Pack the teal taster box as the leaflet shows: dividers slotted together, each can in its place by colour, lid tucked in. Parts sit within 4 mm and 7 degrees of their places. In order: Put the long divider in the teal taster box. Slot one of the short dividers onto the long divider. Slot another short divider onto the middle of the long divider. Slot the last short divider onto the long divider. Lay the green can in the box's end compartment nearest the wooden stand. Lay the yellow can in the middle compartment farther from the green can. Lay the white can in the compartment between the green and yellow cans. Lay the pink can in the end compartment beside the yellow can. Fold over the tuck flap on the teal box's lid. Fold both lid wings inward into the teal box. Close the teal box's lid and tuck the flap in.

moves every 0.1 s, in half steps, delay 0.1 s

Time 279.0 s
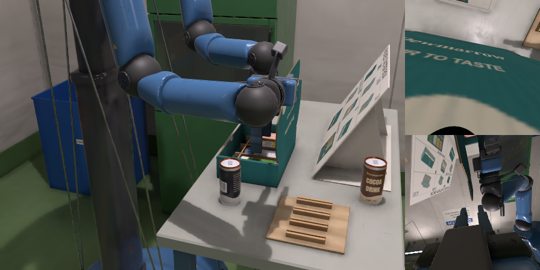C525 R543575492535511593406500535026e464571492 L536628520500600500465500406094e497571590

hold
L500510500
L500522500500502500500
L500522500
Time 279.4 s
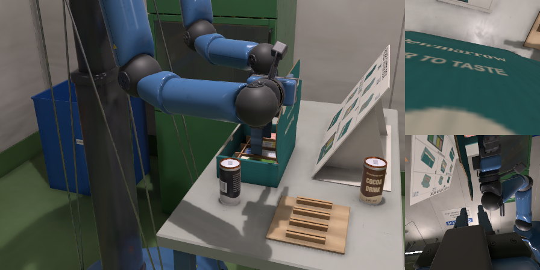C525 R543575492535511593406500535026e464571492 L536629520500600500465500406094e497571590

L500516500
L500510500
L499506502
L501504504
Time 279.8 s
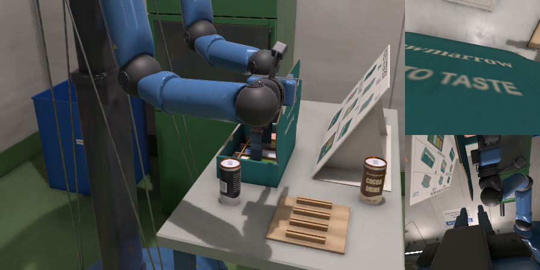C525 R543575492535511593406500535026e464571492 L536633520500600500464500407094e497571590

L502500507
L503500510
L503502510
L504500508
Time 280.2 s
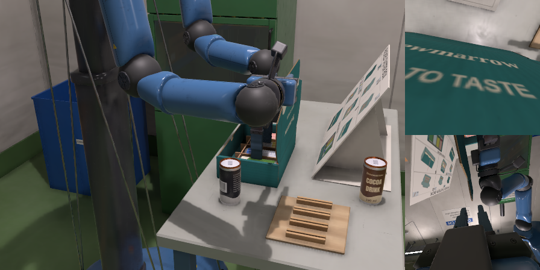C525 R543575492535511593406500535026e464571492 L537633522500600500464500407094e497571591

L502500507
L501502504
hold
hold
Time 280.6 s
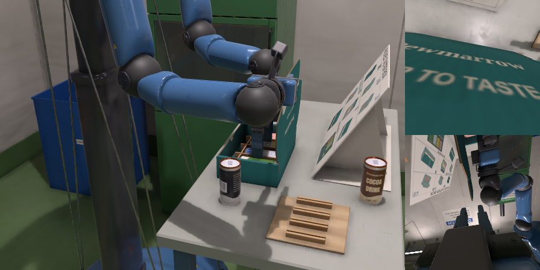C525 R543575492535511593406500535026e464571492 L537634523500600500464500407094e496571591

L501506504
L502512507
L503520510
L501526509
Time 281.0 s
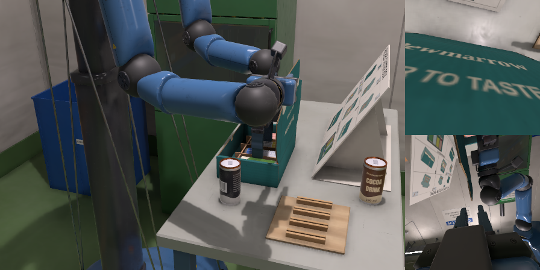C525 R543575492535511593406500535026e464571492 L538634524501600501464501407094e496571592

L501530504
L499534502
L498536495
L494538492
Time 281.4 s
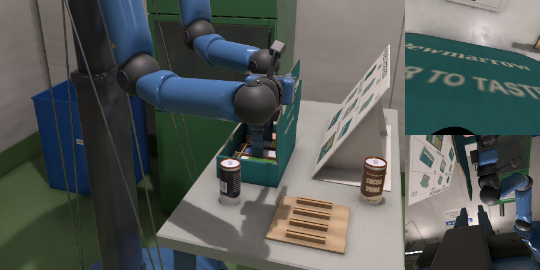C525 R543575493535511593406500535026e464571492 L538634524501600501464501407094e496571591

L498542495
L498548499
L499548502499500502500
hold
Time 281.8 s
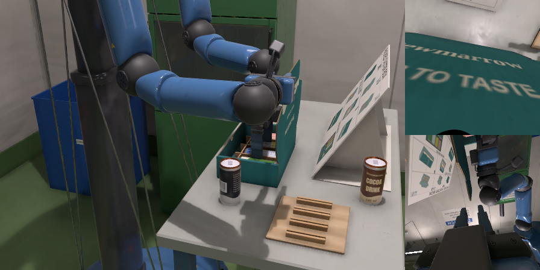C525 R542575493535511593406501535026e464571492 L537634522501600500464500407094e497571590

L506504496500500500500
hold
hold
L500504500500500500500
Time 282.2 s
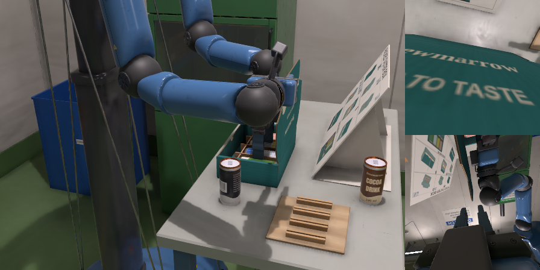C525 R544575492535511593406500535026e464571492 L538634521500600500464500407094e497571590

L499504502
L499502504
L495500502
L492498497500498500500
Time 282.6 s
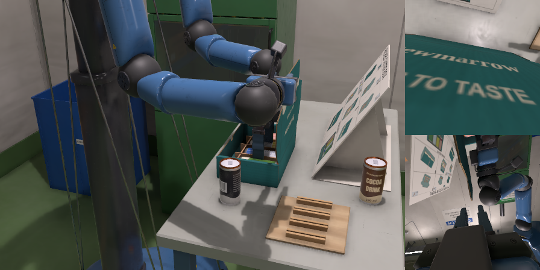C525 R543575492535511593406500535026e464571492 L538633522500600500464500407094e497571590

L492498493
L491498489
L494502492
L499504497
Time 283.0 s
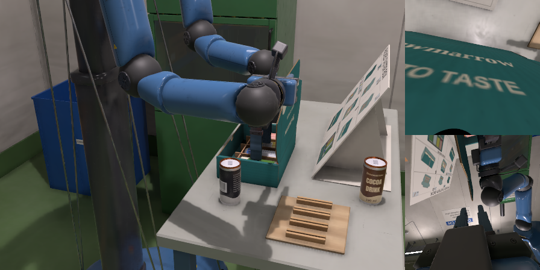C525 R543575492535511593406500535026e464571492 L536633520500600500465500406094e497571590

L502506501
L501508503
L502508505
L504508508
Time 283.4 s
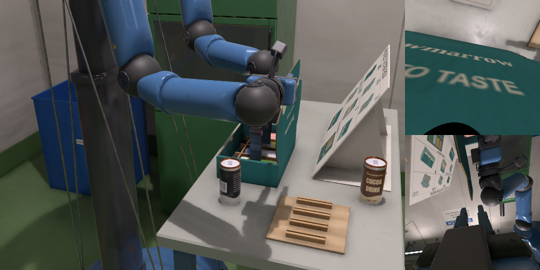C525 R543575492535511593406500535026e464571492 L536633520500600500465500406094e497571590

L505508510
L504508512
L504508512
L505508510
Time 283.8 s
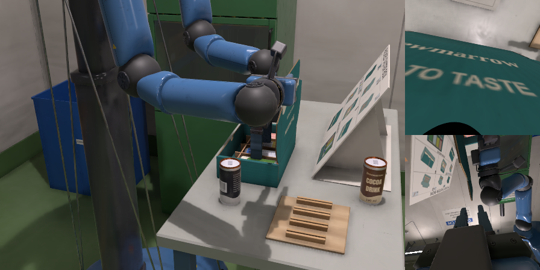C525 R543575492535511593406500535026e464571492 L537633522500600500465500406094e497571591

L503508510
L504508508
L502508505
L502508505
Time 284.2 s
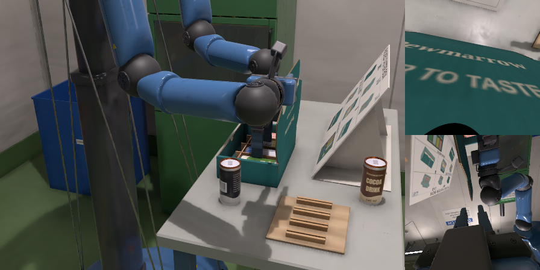C525 R543575492535511593406500535026e464571492 L537633523500600500465500406094e496571592

hold
hold
L501488503
L501466503500500500460
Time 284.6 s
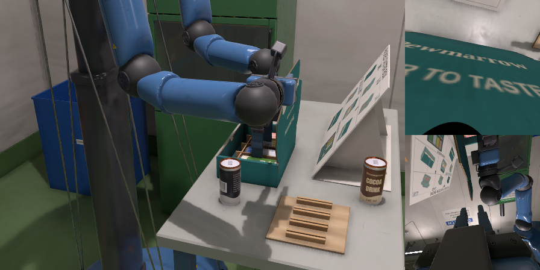C525 R543575492535511593406500535026e464571492 L537633524500600500465500406094e496571592

L494438504497496501460
L486424510496494507460
L480440516491488514500
L478466520487480521460
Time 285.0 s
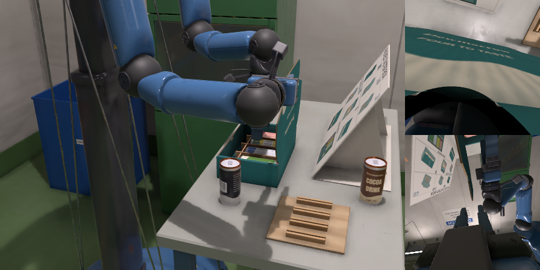C525 R543575492535510593406500535026e464571492 L536620525497600497468496405076e495572593

L482484521485476525460
L489494520485476525472
L492498516487478525500
L493500514487478525500
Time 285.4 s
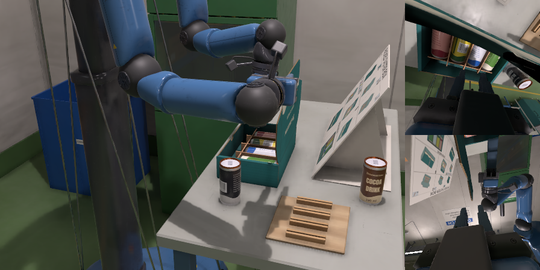C525 R543575492535511593406500535026e464571492 L532617529483597486485483403034e493573599

L495500515485476525500
L497500516485476525500
L497498516487478525500
L497496514487478525500
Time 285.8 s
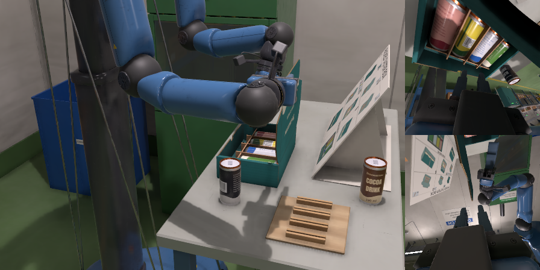C525 R543575492535511593406500535026e464571492 L531617533467589469509471405026e491573603

L499496515487478525500
L499494515487478525500
L500492513487478525500
L500492513487478525500
